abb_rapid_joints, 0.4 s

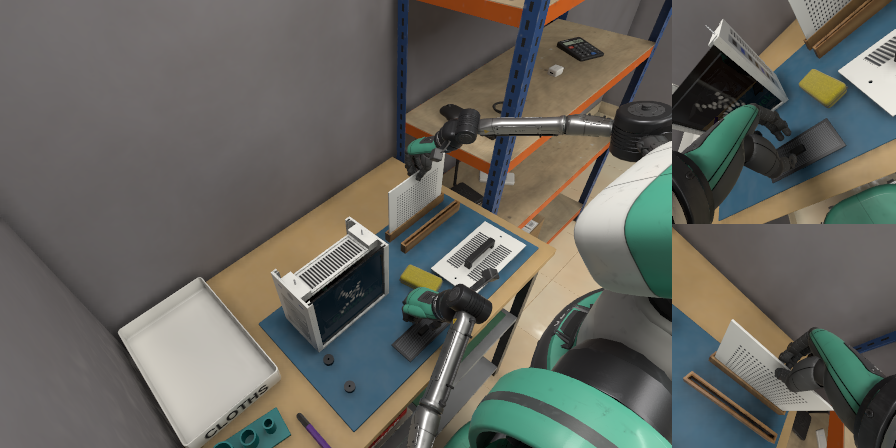R joints 79 59 -87 84 -112 43 -154, 610 -319 184, 6 1 -100, 99 12 6, 0, tips 16 41 124, 21 54 126, 5 52 124, -13 50 121, -28 51 109. L joints 26 18 -67 114 -5 -90 66, 357 -38 70, 0 0 -100, -100 4 0, 29, tips 15 -25 124, 24 -69 125, 6 -69 126, -10 -40 66, -21 -39 60. Torso joints 344. Base. Camera 67 414 957, 54 -43 -72, -69 -71 -10
T_ROB_R: MoveAbsJ [79.0,59.4,-87.4,83.9,-112.3,42.7,-153.9], vmax, fine, tool0;
T_ROB_R: g_MoveTo 0.0;
T_ROB_R: Set_thumb [16.0,41.1,123.6];
T_ROB_R: Set_index [21.2,54.5,125.8];
T_ROB_R: Set_middle [4.7,52.5,124.5];
T_ROB_R: Set_ring [-12.9,49.9,121.4];
T_ROB_R: Set_little [-27.8,50.8,109.3];
T_ROB_L: MoveAbsJ [25.8,18.4,-67.2,113.6,-4.7,-90.4,66.3], vmax, fine, tool0;
T_ROB_L: g_MoveTo 29.1;
T_ROB_L: Set_thumb [15.1,-24.7,124.0];
T_ROB_L: Set_index [23.8,-69.0,125.2];
T_ROB_L: Set_middle [6.5,-68.7,125.5];
T_ROB_L: Set_ring [-9.8,-40.0,66.2];
T_ROB_L: Set_little [-21.5,-39.1,59.9];
Set_torso [344.1];
Set_base [0.0,0.0,0.0];

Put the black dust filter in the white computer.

T_ROB_R: MoveAbsJ [81.2,60.1,-86.3,85.4,-111.2,46.0,-154.3], vmax, fine, tool0;
T_ROB_R: Set_thumb [20.5,78.7,101.2];
T_ROB_R: Set_index [19.0,30.1,113.4];
T_ROB_R: Set_middle [5.2,43.0,119.2];
T_ROB_R: Set_ring [-11.9,43.9,118.4];
T_ROB_R: Set_little [-27.7,51.6,109.3];
T_ROB_L: MoveAbsJ [25.8,18.5,-67.2,113.7,-4.8,-90.5,66.3], vmax, fine, tool0;
T_ROB_L: g_MoveTo 29.2;
T_ROB_L: Set_thumb [14.8,-25.2,124.2];
T_ROB_L: Set_middle [6.5,-69.5,125.2];
T_ROB_L: Set_ring [-9.2,-40.1,66.1];
T_ROB_L: Set_little [-21.2,-39.4,60.1];
Set_base [0.0,0.2,0.0];
